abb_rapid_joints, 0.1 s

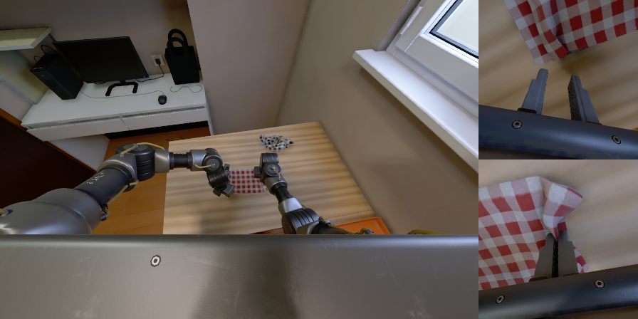R joints 17 -8 -14 64 16 -81 -3, 499 -129 15, 0 3 -100, 4 -100 -2, 3. L joints 54 13 -99 85 -65 -36 125, 408 78 64, 7 -3 -100, -52 -86 0, 28. Torso joints 943. Base. Head 0 58. Camera 119 0 844, 53 0 -85, 0 -100 0
T_ROB_R: MoveAbsJ [16.7,-8.3,-13.6,63.6,16.0,-80.9,-2.5], vmax, fine, tool0;
T_ROB_R: g_MoveTo 3.4;
T_ROB_L: MoveAbsJ [54.3,12.8,-99.2,85.0,-64.6,-35.7,125.2], vmax, fine, tool0;
T_ROB_L: g_MoveTo 28.1;
Set_torso [942.5];
Set_base [0.0,0.0,0.0];
Set_head [0.0,58.1];

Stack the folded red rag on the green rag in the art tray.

T_ROB_R: MoveAbsJ [16.3,-7.8,-14.5,66.4,16.6,-83.3,-2.5], vmax, fine, tool0;
T_ROB_R: g_MoveTo 4.7;
T_ROB_L: MoveAbsJ [54.3,12.8,-99.2,85.1,-64.6,-35.8,125.3], vmax, fine, tool0;
